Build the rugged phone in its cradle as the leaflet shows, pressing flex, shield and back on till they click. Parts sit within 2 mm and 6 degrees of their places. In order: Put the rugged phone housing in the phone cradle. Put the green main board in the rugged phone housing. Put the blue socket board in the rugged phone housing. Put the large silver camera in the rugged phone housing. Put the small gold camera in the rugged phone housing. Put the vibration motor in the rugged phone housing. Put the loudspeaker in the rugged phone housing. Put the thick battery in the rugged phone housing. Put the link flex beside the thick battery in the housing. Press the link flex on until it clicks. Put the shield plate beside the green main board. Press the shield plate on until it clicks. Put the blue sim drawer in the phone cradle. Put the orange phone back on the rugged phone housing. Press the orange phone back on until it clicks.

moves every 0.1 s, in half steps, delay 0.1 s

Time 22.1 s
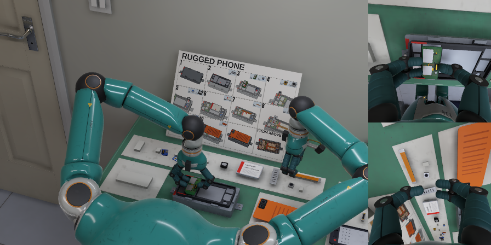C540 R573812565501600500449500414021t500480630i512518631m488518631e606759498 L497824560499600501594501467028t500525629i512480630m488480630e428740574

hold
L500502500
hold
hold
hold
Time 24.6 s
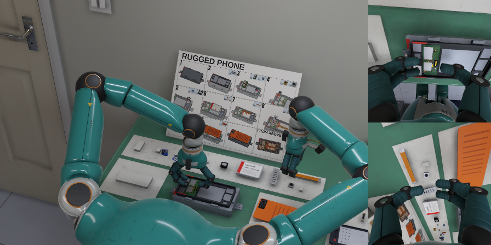C540 R574812565501600500449501414021t500480630i512518631m488518631e606759498 L497822561499600501594501466037t500528629i512474631m488474631e428739574

R516514508 L479492546500530500500t500497499i500502499m500502499
R513512509 L474498557500556500500t500495498i500504498m500504498e461514505
R508508505 L465500575500572500500t500501501i500499501m500499501e451520506
L457498591501578498500i500499501m500499501e446526505
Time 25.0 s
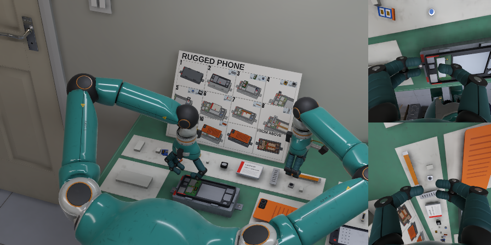C540 R577815567500600499450499413021t500480630i512518631m488518631e607760498 L492821572499600501581502441029t500523628i512477629m488477629e422741575

L452500598501580498500e447528504
L453500601500580500500e456524502
L455502595500578500500
L460502586501576498500
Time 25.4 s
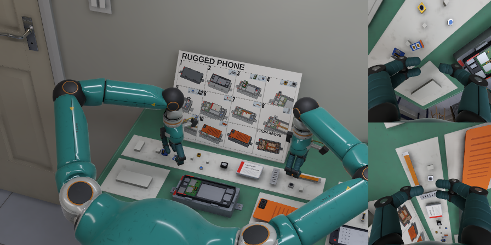C540 R577815567500600500450500413021t500480630i512518631m488518631e607760498 L481820593500600501535501406032t500525630i512476631m488476631e411747576

L469508566502566501500
L479510546502550501500
L484516535502530501500
L487522527
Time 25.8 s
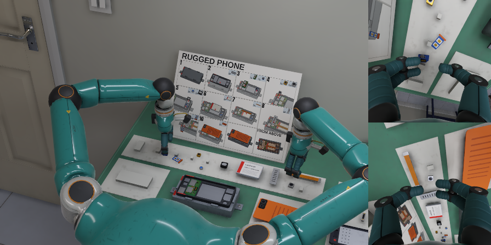C540 R577815567500600500450500413021t500480630i512518631m488518631e607760498 L475822606500600501493501400032t500525630i512476631m488476631e407752577

L492532516
L497534508
L501522503
L500508500
